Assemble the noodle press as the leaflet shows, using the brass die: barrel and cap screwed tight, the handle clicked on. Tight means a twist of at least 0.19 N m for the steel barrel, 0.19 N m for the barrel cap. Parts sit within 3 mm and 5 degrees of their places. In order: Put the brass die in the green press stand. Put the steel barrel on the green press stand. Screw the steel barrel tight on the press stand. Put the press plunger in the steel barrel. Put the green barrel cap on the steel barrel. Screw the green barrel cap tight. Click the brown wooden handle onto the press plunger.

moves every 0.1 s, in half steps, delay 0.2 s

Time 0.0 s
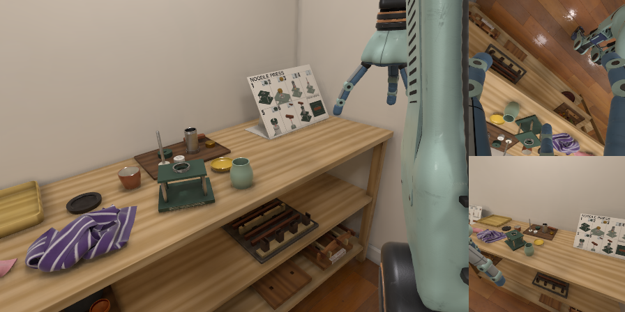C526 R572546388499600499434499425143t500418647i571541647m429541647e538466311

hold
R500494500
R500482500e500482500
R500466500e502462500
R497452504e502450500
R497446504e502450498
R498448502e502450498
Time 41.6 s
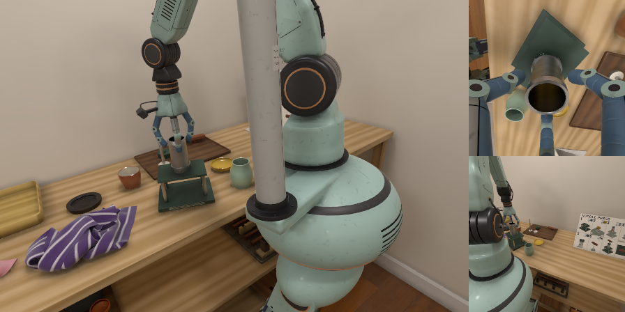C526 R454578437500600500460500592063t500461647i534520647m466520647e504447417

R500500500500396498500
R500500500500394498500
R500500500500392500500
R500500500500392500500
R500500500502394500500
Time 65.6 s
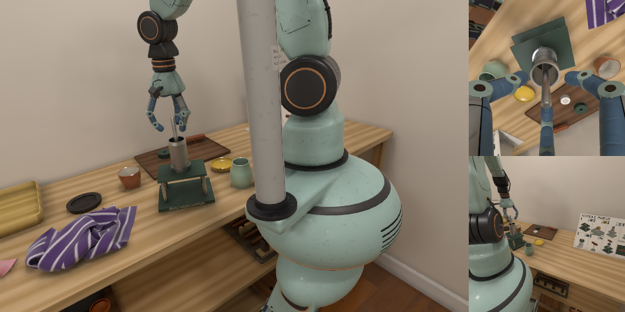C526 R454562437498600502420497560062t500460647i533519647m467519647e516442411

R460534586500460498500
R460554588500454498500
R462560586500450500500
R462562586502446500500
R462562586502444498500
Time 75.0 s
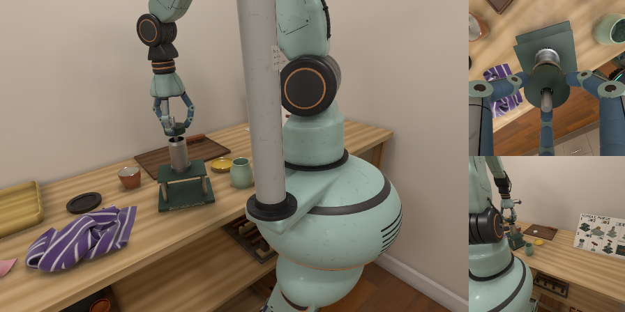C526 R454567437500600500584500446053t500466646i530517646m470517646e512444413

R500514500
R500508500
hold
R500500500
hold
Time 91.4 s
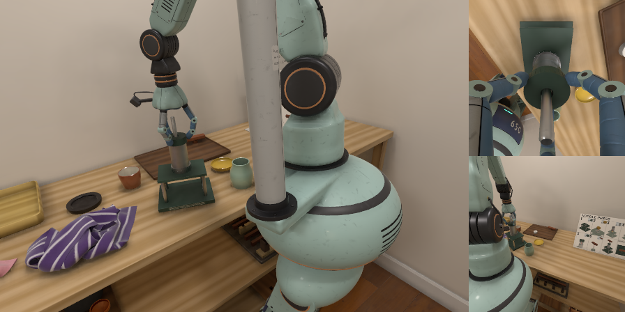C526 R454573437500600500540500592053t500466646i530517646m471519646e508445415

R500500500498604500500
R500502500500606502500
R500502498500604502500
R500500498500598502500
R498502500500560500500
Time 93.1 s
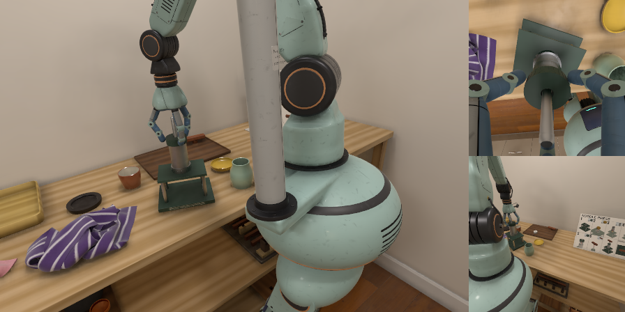C526 R454573437500600500600500504064t500460646i535520646m466521646e507446415

R500500500500394500500
R500500500500394500500
R500500500500396500500
R500500500500394500500
R500500500500394500500
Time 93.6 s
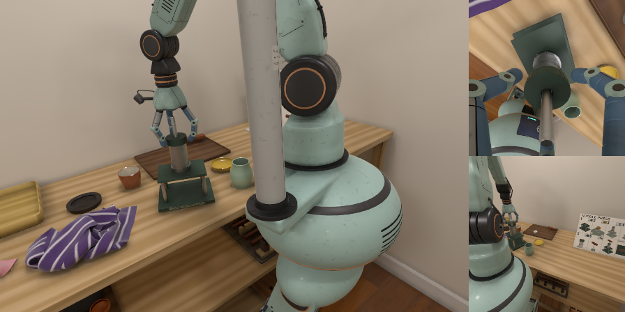C526 R454573437500600500554500584071t500457646i538522646m462522647e507445415

R500500500502394500500
R500500500502394500500
R500500500500394498500
R500500500500396498500
R500500500500394500500
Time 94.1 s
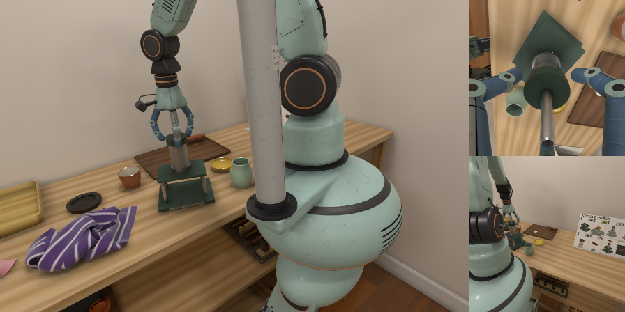C526 R454573437499600500459500591071t500457646i538522646m462522647e508445415

R500500500500394500500
R500500500502396500500
R500500500502396500500
R500500500500396498500
R500500500500394498500
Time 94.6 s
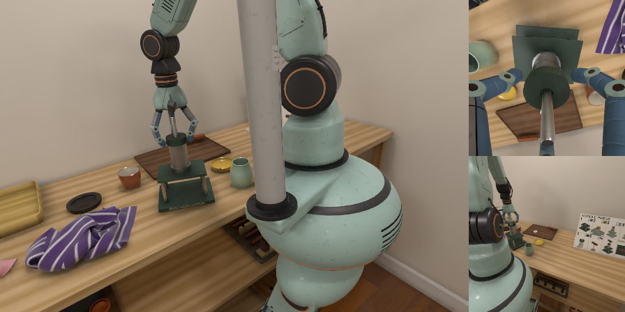C526 R454573437500600500401500515071t500457646i538522646m462522647e508445415

R500500500500394500500
R500500500502396500500
R500500500502394500500
R500500500500400498500
R500500500500438498500
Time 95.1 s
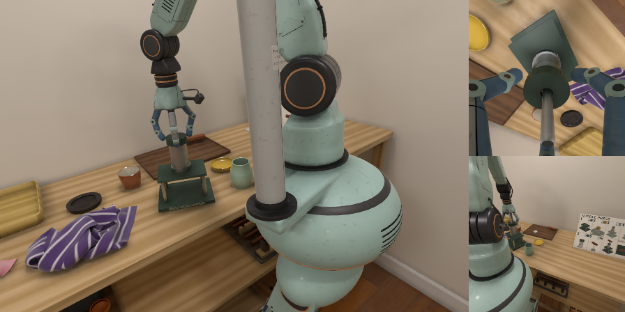C526 R454573437500600500433500425071t500457646i538522646m462522647e507445415

R500500500500478500500
hold
R500500500
Rt500504500i496498500m504497500
hold
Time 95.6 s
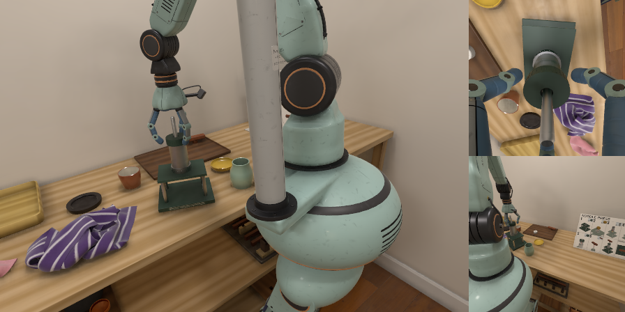C526 R454573437500600500475500403071t500457646i538522646m462522647e507445415

Rt500505500i496498500m504497500
R500500500500502500500t500504500i496497500m505497500
R500500500500504500500t500504500i496497500m505497500
R500500500500508500500t500504500i496498500m505497500
R500500500500516500500t500500501i499500500m501499500
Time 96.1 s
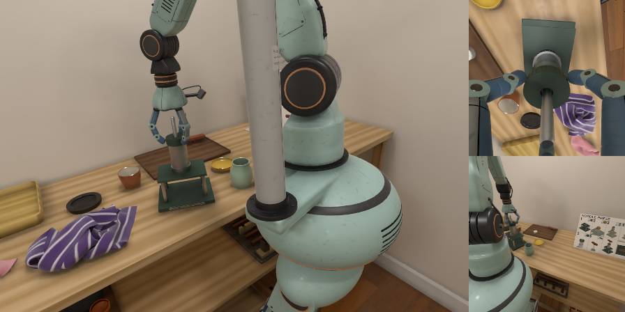C526 R454573437500600500474500403059t500462646i533519646m468518647e507446415

R500500500500536500500t500506499i491496498m509495497
R500500500500556500500t500513496i483491494m517490493
R500500500500576500500t500517494i478488492m522487491
R500500500500592500500m521488492
R500500500500600502500i480489492
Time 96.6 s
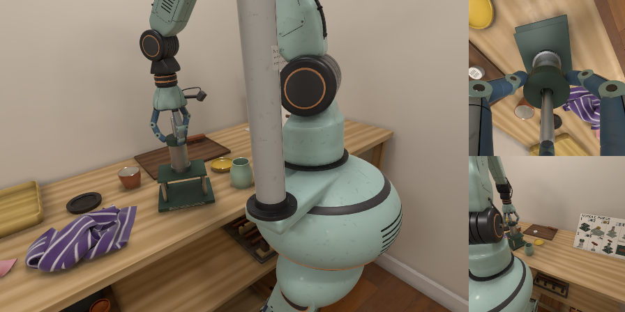C526 R454574437500600500444500417055t500464646i531517646m470517646e507446415

R500500500500600502500
R500500498500600500500
R500500498498600500500
R500500500498600502500
R500500500500600500500
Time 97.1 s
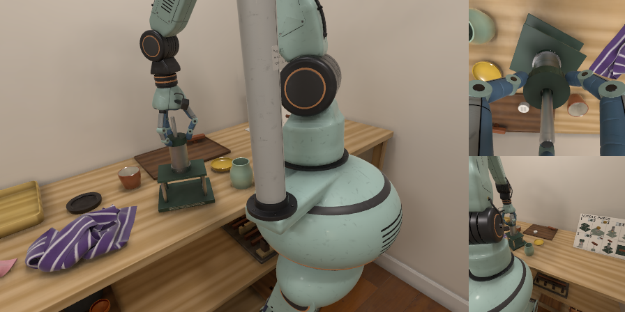C526 R454574437500600500400500495054t500465646i530517646m470517646e507446415

R500500498500600500500
R500500498500598502500
R500500500500598502500
R500500498498600500500
R498500498498600500500
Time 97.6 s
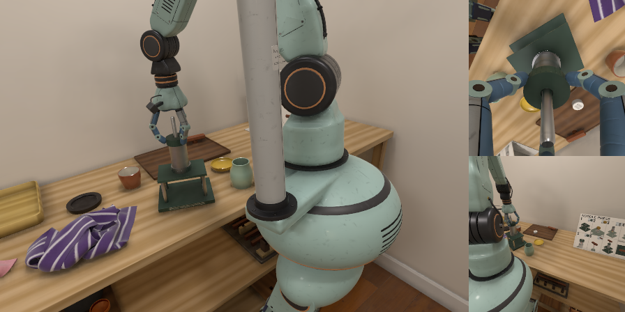C526 R454574437500600500437500578054t500465646i530518646m470517646e507446415

R498500500500598502500
R500500500500600502500
R498500500500600502500
R498500500500600500500
R498500500498598500500
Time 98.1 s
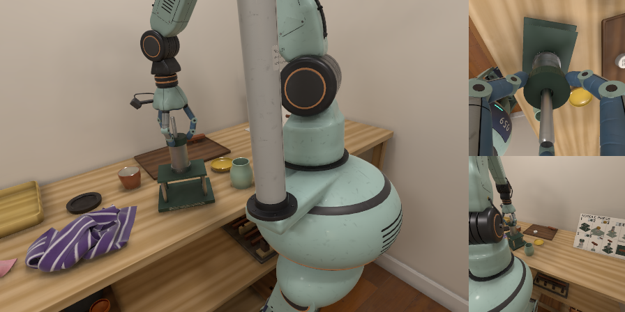C526 R454574437500600500526500596054t500465646i530518646m470517646e507446416

R498500500500590502500
R500500500500580502500
R498500500500564502500
R498500500500546500500
R498500500500526500500i478491493m518485492
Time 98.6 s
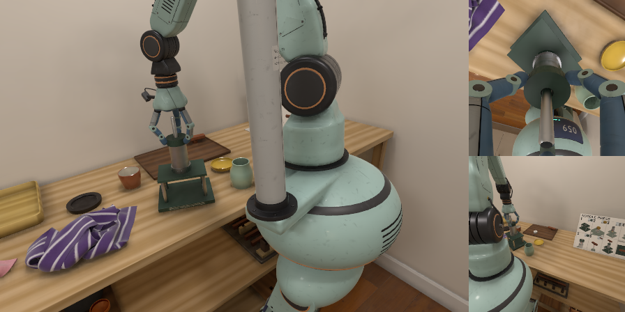C526 R454574437500600500589500546054t500465646i532516646m471519646e507446416

hold
Ri476493492m516481491
hold
R500500500500506500500
R500500500500524500500i476494492m516480492
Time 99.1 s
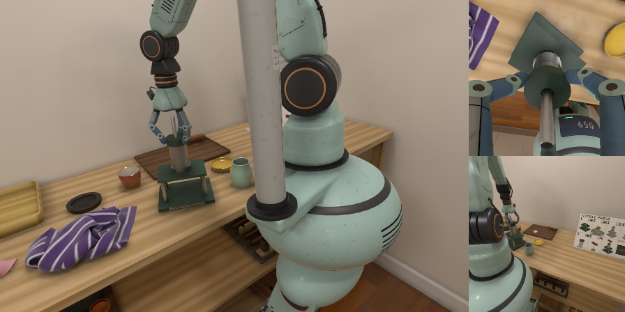C526 R454574437500600500595500531054t500465646i532515646m472520646e507446416

R500500500500540500500
R500500500500532500500i475495492
hold
hold
R498500500t500511497i483494495m514488495
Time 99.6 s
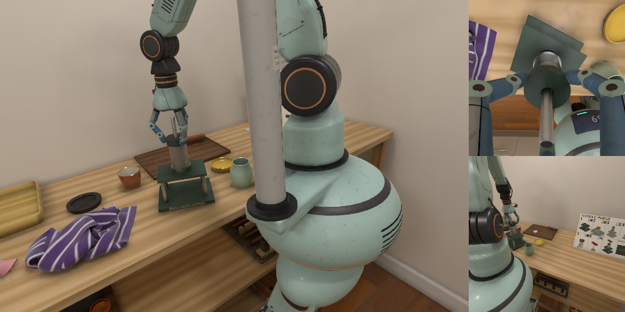C526 R454574437500600500599500512053t500465646i531516646m472518646e507446416

R498498500t500504499i494498499m504495499
R500496500t500499500i501500500m499500500
R500496500t500497500i503501500m498501500
R500496500500502500500t500495500i504502500m496502500
R500498500t500490500i507505499m491504499
Rt500493501i505505500
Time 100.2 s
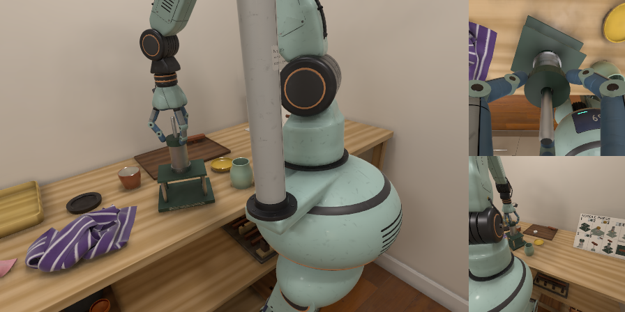C526 R454573437500600500599500511059t500463646i533517646m469520647e508445415

Rm495502500
R500496500t500495500i505504500m494502500
R500476500t500492500i507504500m493503500
R499452506500498500500m494503500
R499432526500488500500
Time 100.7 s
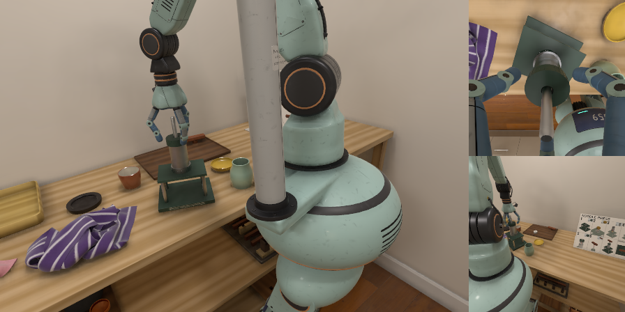C526 R454572437500600500599500510078t500453647i541523646m459524646e508445415

R497428550500478500500t500499500
R495466580500464500500
R494512604500452498500
R493542614502446498500
R493552614502440500500
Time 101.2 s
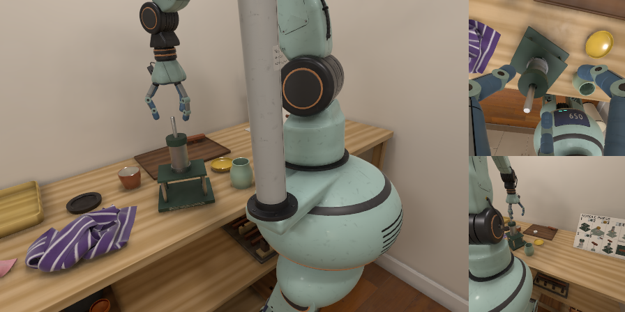C526 R453559450500600499595501531089t500448647i545526646m455526646e514443415

R496552610502436500500
R495552612502432500500
R493554612502430500500
R494554610502430500500
R494554610504430501500
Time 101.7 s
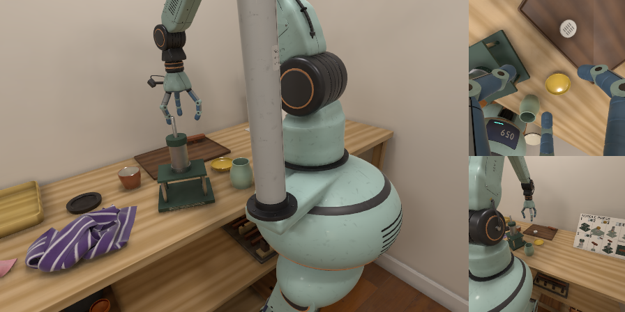C526 R451572481500600499561501579089t500448647i545526646m455526646e502453434

R494554610504432501500
R494554610502434500500
R493554612502436500500
R493554612502440500500
R494554610504444501500
